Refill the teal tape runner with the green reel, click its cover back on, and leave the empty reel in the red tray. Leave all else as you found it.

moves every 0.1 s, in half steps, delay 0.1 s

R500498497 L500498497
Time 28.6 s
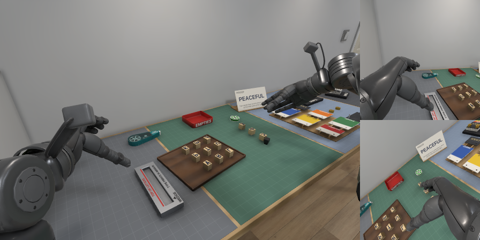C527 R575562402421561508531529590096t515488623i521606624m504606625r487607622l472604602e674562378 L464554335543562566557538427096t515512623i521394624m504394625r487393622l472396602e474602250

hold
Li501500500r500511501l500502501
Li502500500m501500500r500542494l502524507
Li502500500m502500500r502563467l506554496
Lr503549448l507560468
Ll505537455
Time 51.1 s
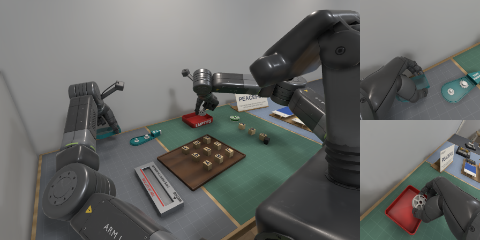C527 R524589454473592528572500569020t515523624i515571625m506545563r490542556l478542551e596552413 L436588415528595515546500411035t515478624i523429625m506426625r490457556l478459551e453570315

R500496497
hold
R496502501
R488514508
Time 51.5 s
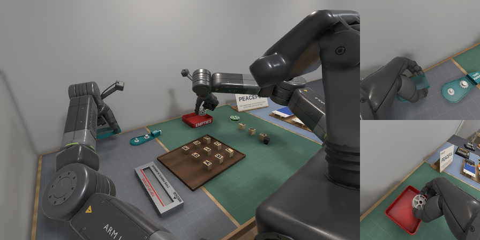C527 R524589454473592528573500569020t515523624i515571625m506545563r490542556l478542551e596552413 L436588415528595515546500411035t515478624i523429625m506426625r490457556l478459551e453570315

R484524509
R488530505
R496528501
R501524499
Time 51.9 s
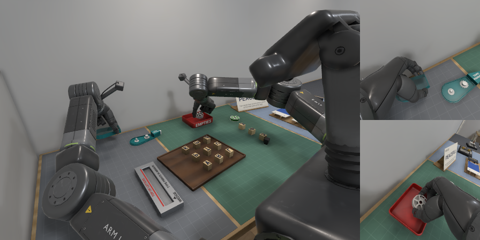C527 R521595456474592528573500569020t515523624i515571625m506545563r490542556l478542551e593554413 L436589415528595515546500411035t515478624i523429625m506426625r490457556l478459551e453570315

R501518499
R501514499
R501510499t501506499i501494499
R501506499t500501500i500499500
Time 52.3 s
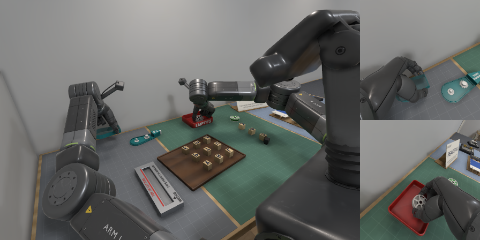C527 R521599456473592528573500569020t515523624i515571625m506545563r490542556l478542551e593556413 L436588415528595515546500411035t515478624i523429625m506426625r490457556l478459551e453570315

Rt500499500i500501500
Rt500499500i500501500
Rt500498500i500502500
Rt500497500i500502500
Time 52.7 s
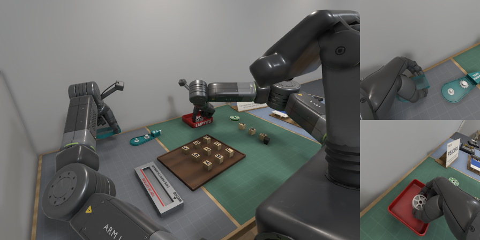C527 R521599456474592528573500569023t515521624i515573625m506545563r490542556l478542551e593557413 L436588415528595515546500411035t515478624i523429625m506426625r490457556l478459551e453570315

Rt500493500i500507500m500499504r500500503l501498502
Ri500505500m500498507r500499504l501498503
Ri500504500m500498507r500497504l500498506
Rm500500506r500499505l500499505
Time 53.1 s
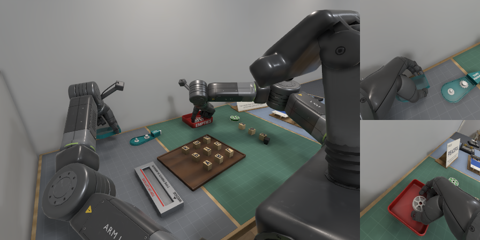C527 R521599456474592528573500569031t515515624i515579625m506543568r490541559l479540554e593557413 L436588415528595515546500411035t515478624i523429625m506426625r490457556l478459551e453570315

R500496497m500501504r500500504
Rm500501503r500501503
Rr500500502l501500502
Rr500500502
Rl500500501
Rt500498500i500502500
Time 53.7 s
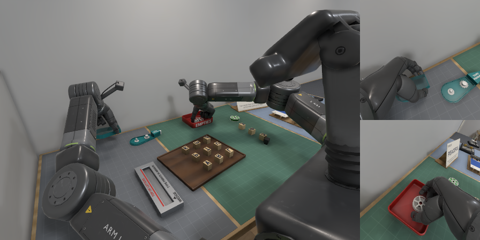C527 R521599456474592528573500569033t515514624i515580625m506544574r490541565l479539560e593557413 L436588415528595515546500411035t515478624i523429625m506426625r490457556l478459551e453570315

R500492497
R500486497
R501476499
R501468499
R503460497
